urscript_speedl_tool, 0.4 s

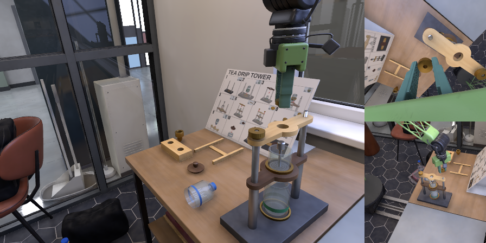R 219 178 503, -1 100 0, -16 0 -99, 29. Base. Camera 445, -3 37 93, 100 8 0

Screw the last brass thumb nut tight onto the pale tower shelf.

speedl(in_tool([0.098, 0.051, -0.084, 0.00, -0.01, -0.64]), a=5)
rq_move(207)
set_base([0.000, 0.000, 0.000])
